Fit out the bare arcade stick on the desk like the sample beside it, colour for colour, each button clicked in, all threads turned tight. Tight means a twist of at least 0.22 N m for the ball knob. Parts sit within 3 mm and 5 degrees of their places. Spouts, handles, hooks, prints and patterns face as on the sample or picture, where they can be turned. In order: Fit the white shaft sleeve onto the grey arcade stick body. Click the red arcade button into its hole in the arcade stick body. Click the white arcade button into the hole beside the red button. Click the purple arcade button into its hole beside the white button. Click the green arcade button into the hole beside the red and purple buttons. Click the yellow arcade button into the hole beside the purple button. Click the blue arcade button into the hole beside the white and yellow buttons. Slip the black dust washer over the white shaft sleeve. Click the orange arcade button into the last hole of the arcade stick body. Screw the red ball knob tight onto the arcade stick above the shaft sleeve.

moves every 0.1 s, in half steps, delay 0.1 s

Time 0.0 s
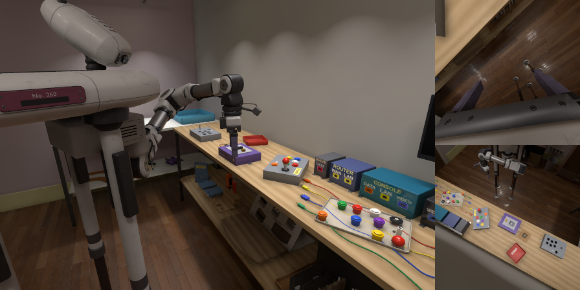C517 R513570456502600498501498400110e449532517

hold
R500494500
R500480500e500482500
R500464500e500464500
R500452500e500452500
R500448500e500452498
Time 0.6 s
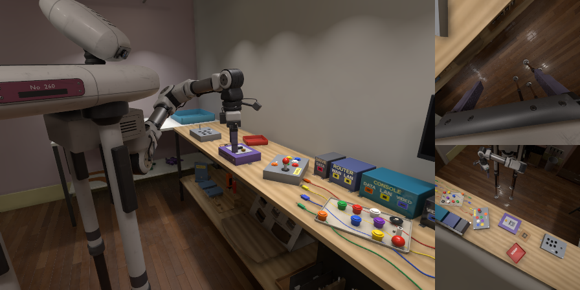C517 R513565456502600498501498400110e449528517

R500450500e500454498
R500460500e500458500
R500476500e500466504
hold
R500500500
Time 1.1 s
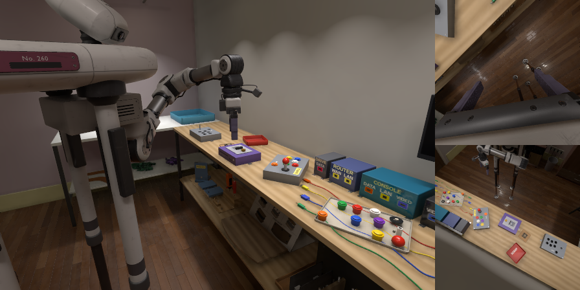C517 R513555456502600498501498400110e449517517

hold
hold
hold
B501501499
B506504496
B513510492
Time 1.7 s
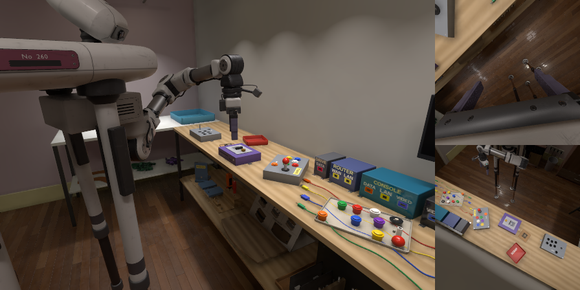C517 R513555456502600498501498400110e449517518

B522515488
B529521483
B536525479
B542529475
B547533472
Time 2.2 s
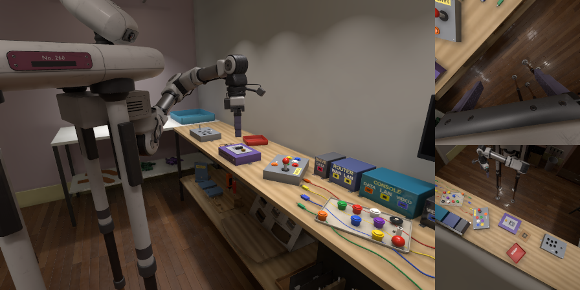C517 R518555465502600498496498400110e456517529

B552536470
B555538468
B558540466
B560541464
B561541464
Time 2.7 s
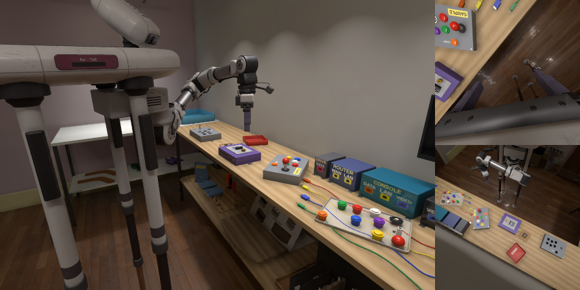C517 R530555484502600497484498401110e475517553

B560541465
B558540466
B555538468
B551535470
B547532472
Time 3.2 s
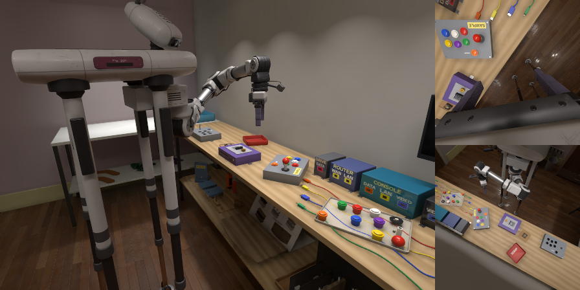C517 R545555502501600497472498404110e499517578

B542529475
B535525479
B528521483
B521515487
B514510492
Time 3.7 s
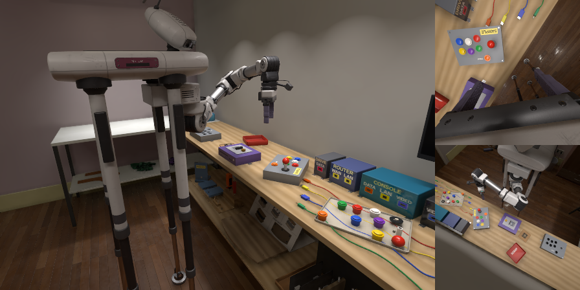C517 R556555512501600497465498406110e518517593

hold
hold
hold
hold
hold
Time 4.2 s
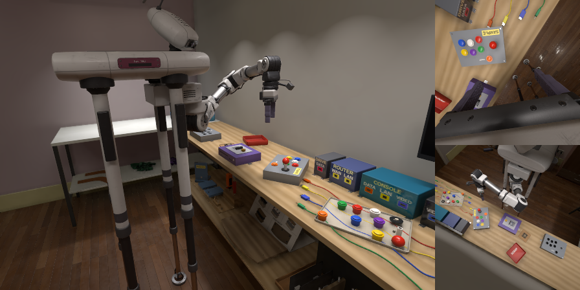C517 R557555513501600497464498407110e521517595

hold
hold
E501500
E515506
E543516
E578529
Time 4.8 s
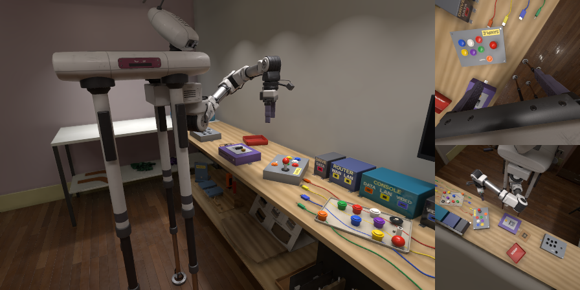C517 R557555513501600497464498407110e521517595

E610541
E631548
E636550
E625546
E598536
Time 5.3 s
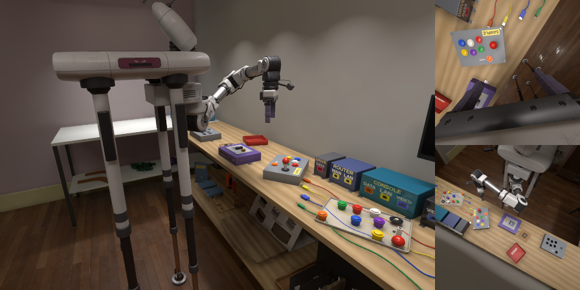C517 R557555513501600497464498407110e521517595

E561523
hold
hold
hold
hold
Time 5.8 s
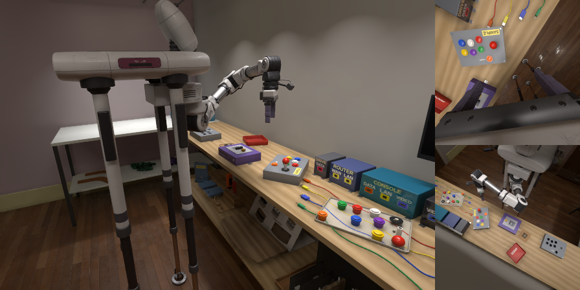C517 R557555513501600497464498407110e521517595

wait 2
R509504487499502497500
R522508471498502492500
R539514448496504486500e551526473
R552518433494506481500e566532463
R561528417493508478500e563522454
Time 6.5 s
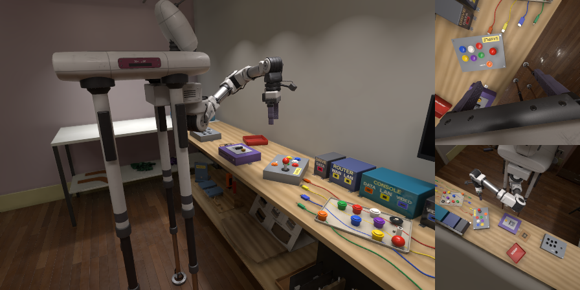C517 R561556508506600496462498407110e526518592

R563532411492510477500e561526449
R562538411490510476500e565544446
R562542411490508476500e557538449
R559544411490508476500e548528449
R554546411489508478500
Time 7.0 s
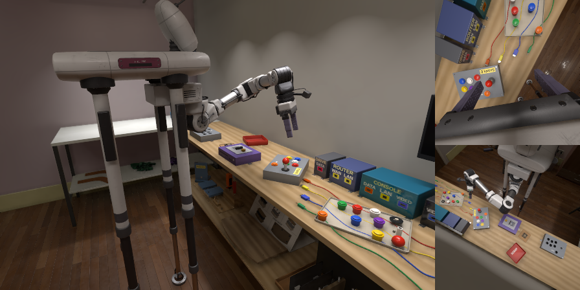C517 R578565486524596488455500411110e542527579

R554550413488508480500
R554552413488508480500
R551552414488508480500
R549554413488508480500
R546556414488508480500
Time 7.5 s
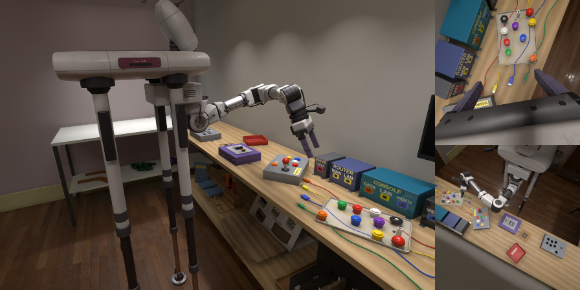C517 R592578463539589477449500414110e552533565

R545556415487508482500
R541554420487506482500
R537550427488506484500
R528538444491506488500
R519524465495504493500
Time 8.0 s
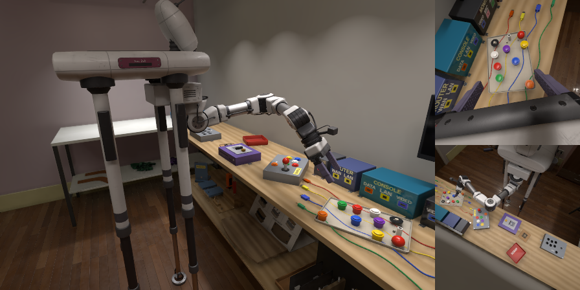C517 R602591444550580467445500417110e559543551

R510510485
hold
R502500501498500499500
hold
hold
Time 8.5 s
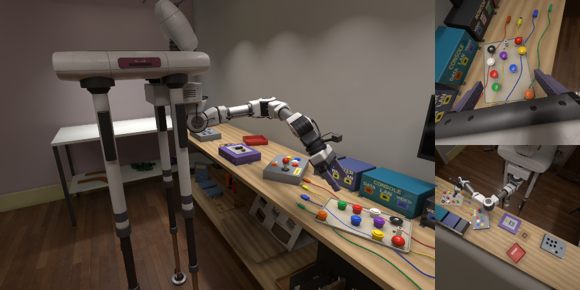C517 R605595438553577463443500418110e560546548

hold
hold
R513496489
R528494477500498500460
R552490458499496497460
R571488443499496497460
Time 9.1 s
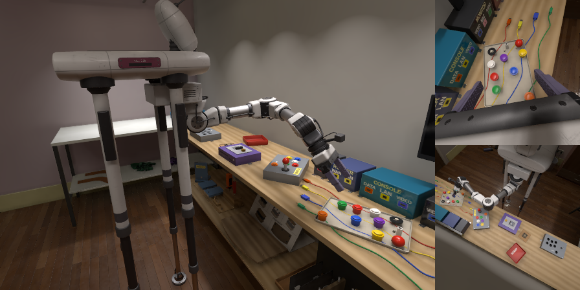C517 R607595436553577463443500418110e561547545

R586492433497496496500
R591502428497494496500
R587524431497494496460
R580546436498494495460
R567566447498496495460
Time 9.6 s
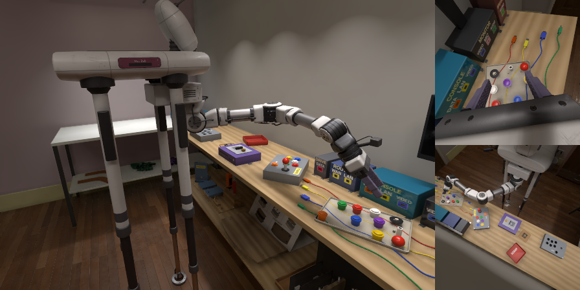C517 R629595419556575465447500415070e562550523

R552574458497496496460
R534562475497498496472
R518544487
R506522497
hold
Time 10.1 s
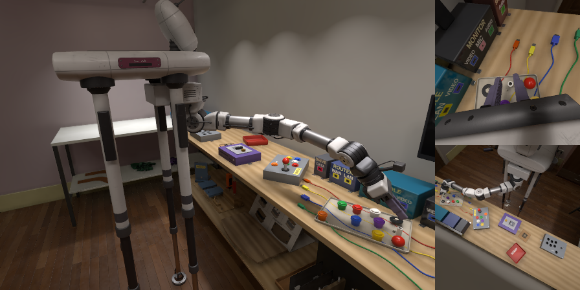C517 R641610410559573465449500414025e559560507

hold
hold
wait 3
R500514500
R501528498
R501538498
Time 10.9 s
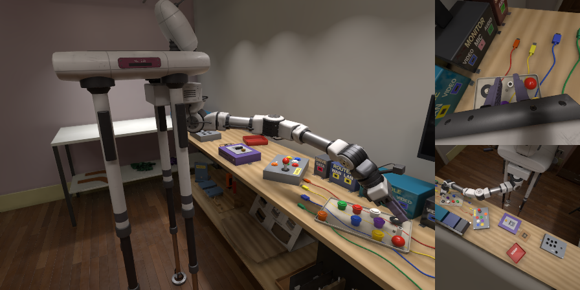C517 R641612410559573465449500414025e559561507

R501540498
R501538498
R501530498
R500516500
R499508502
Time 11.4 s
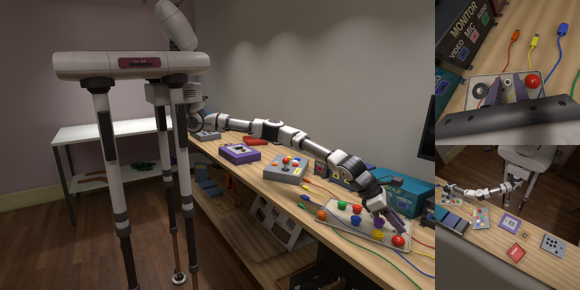C517 R641621409559573465449500414025e558566505

hold
R500500500500498500496
hold
R500498500500500500496
hold
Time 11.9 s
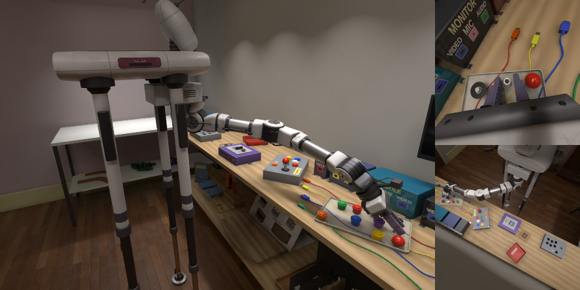C517 R641622409559573466450500414025e558567505

R500500500500500500496
hold
R500500500500500500496
R500500500500500500496
hold
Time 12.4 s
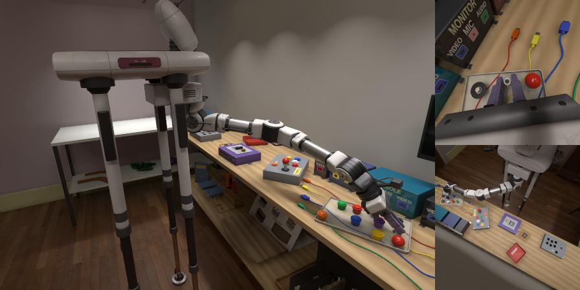C517 R641622409559573466450500414017e558566505

R500500500500500500496
hold
hold
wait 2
R500484500
R500464504
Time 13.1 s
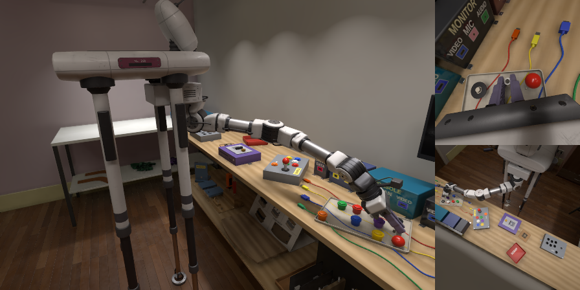C517 R641622410559573466450500414013e558566505

R497442523500496500500
R491430547500490500500
R486428572500484500500
R481434590499482502500
R478440600501480503500
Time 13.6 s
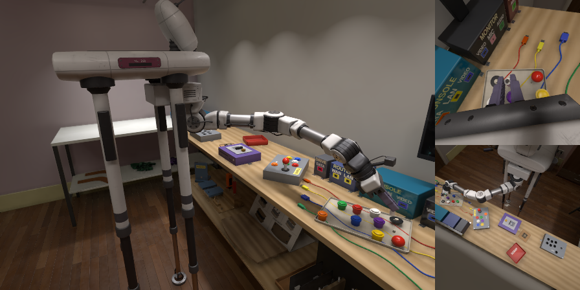C517 R639606421562573470457500410013e561558515

R476446603502478501500e502452590
R474456604502478501500
R472464607500478500500
R470472611499478502500
R466480614501478503500
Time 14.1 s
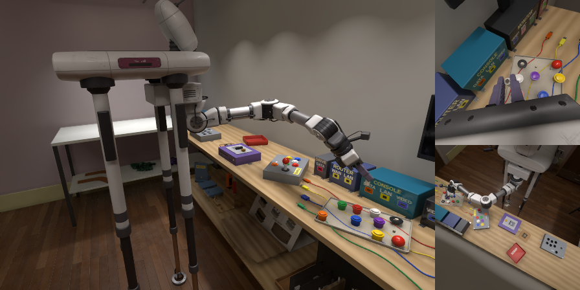C517 R632594447566573482474500403013e562548539

R465488613502478501500
R465492613500480500500
R464496614500480500500
R462500613501478503500e464482583
R460502612501478503500
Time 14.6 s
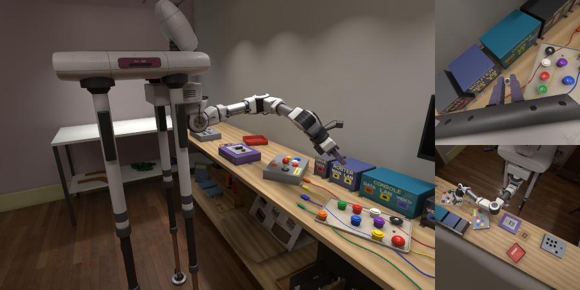C517 R623591473568573493490500401013e556544563

R462502613500478500500
R462500613500480500500
R460500612500480500500
R458500612502478501500
R458500612502478501500
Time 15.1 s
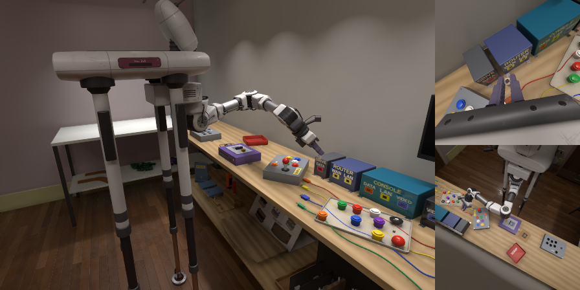C517 R612591505568573507510500401013e544541584

R458500612499478502500e432490568
R457502611499480502500e426492567
R454502607500480500500e420490564
R452500606500480500500e417494558
R451500608502478501500
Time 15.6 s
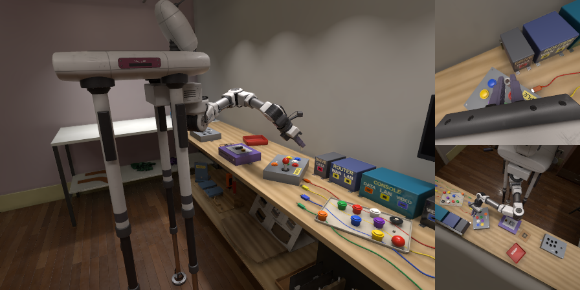C517 R600592533566573519528499404013e525539601

R451500608502478501500
R449500607500480500500
R448500606500480500500
R448500606500478500500
R446500605500478500500
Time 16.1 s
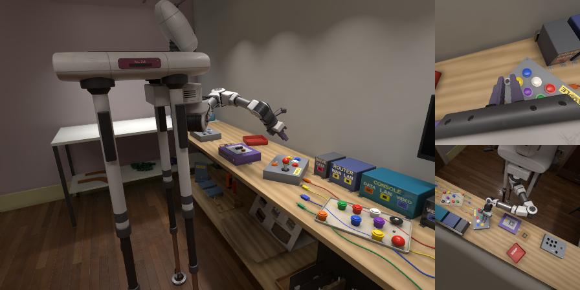C517 R588591558562573530544500410013e500540614

R444500604499480502500e393496517
R444500604501480503500
R442500603502480501500
R441500602500480500500
R441500602500480500500
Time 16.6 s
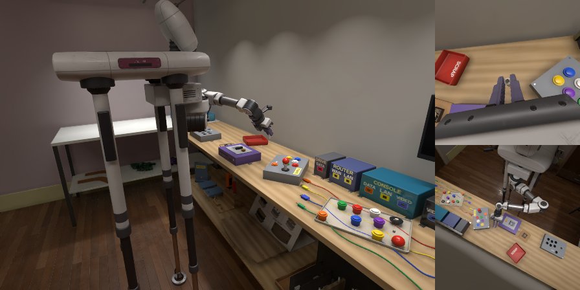C517 R571591588554573542561500421013e472540619

R439500601500478500500
R438500598500478500500e407502482
R436500597500480500500e409496476
R435500599502480501500
R434500598502478501500
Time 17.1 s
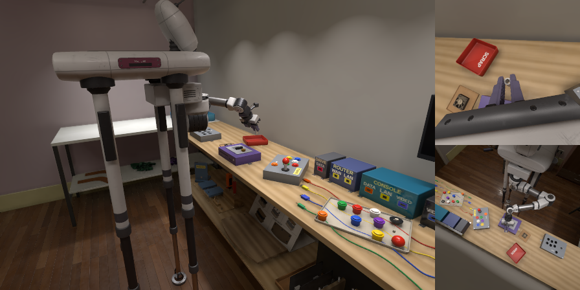C517 R555591614546573550574500433013e446541616

R434500598500478500500
R432500597500480500500
R431500595500480500500
R429500594502480501500e450502471
R429500594502480501500e456496472
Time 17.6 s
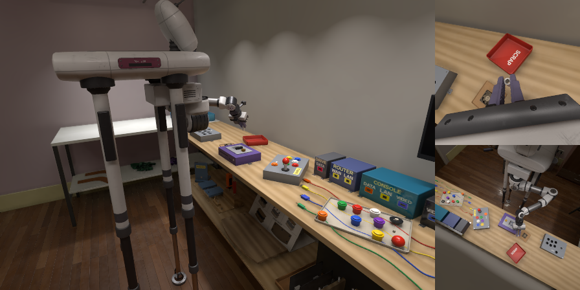C517 R537591639535573558586500448013e428544608

R428498593500480500500
R426498592500478500500
R426500592500478500500
R426500592502480501500
R425500589502480501500
